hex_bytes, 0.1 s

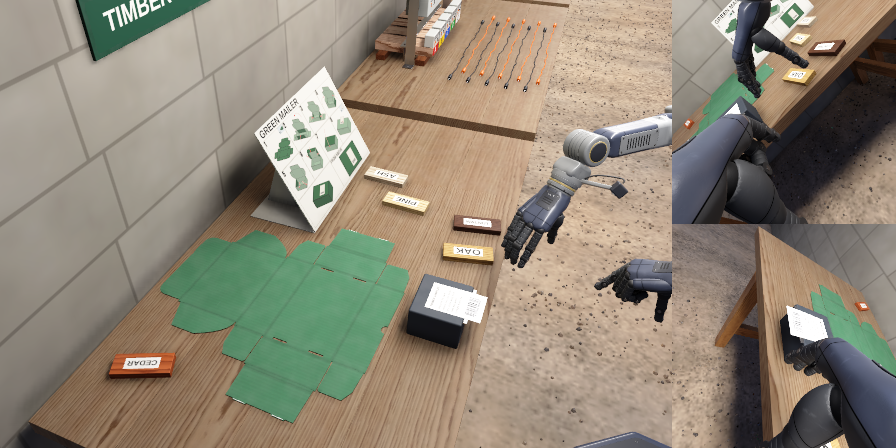R 426 796 889, -2 100 -1, -77 -2 -63, 96, tips 15 -12 123, 21 106 124, 4 106 125, -13 107 122, -28 104 102. L 567 798 741, -12 99 8, 80 14 -58, 72, tips 15 12 123, 15 -106 124, 6 -44 74, -10 -40 66, -21 -39 60. Base. Camera 1767, -1 63 78, 100 1 0

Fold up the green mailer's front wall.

7F98038048008008000008008008008008008008008008008008008008008008008027FA8068008008004098008008008008008008008008008008008008008008008AF85B807
